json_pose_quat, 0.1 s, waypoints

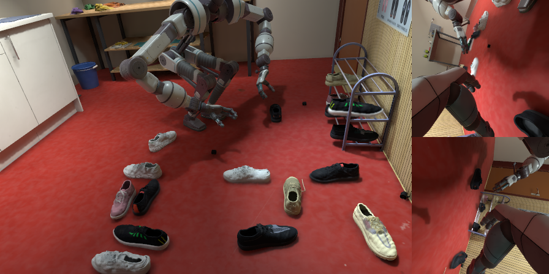R 469 -247 246, 89 0 -46, 0 100 0, 108, tips 21 -6 153, 30 122 155, 6 122 155. L 471 242 248, 58 1 -81, -1 100 1, 108, tips 21 6 153, 30 -122 155, 6 -122 155. Base. Camera 1498 -1498 1109, -61 61 -51, 75 65 -11
{"right": {"position": [0.469, -0.247, 0.246], "rotation": [0.521, 0.002, 0.854, -0.002], "gripper": 0.108, "thumb": [0.021, -0.006, 0.153], "index": [0.030, 0.122, 0.155], "middle": [0.006, 0.122, 0.155]}, "left": {"position": [0.471, 0.242, 0.248], "rotation": [0.305, -0.002, 0.952, 0.006], "gripper": 0.108, "thumb": [0.021, 0.006, 0.153], "index": [0.030, -0.122, 0.155], "middle": [0.006, -0.122, 0.155]}, "base": [0.000, 0.000, 0.000]}

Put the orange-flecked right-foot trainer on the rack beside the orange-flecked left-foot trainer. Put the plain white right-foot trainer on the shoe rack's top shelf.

{"right": {"position": [0.469, -0.247, 0.245], "gripper": 0.107}, "left": {"position": [0.471, 0.242, 0.247], "rotation": [0.307, -0.003, 0.952, 0.005], "gripper": 0.107}, "base": [-0.007, -0.002, -0.030]}
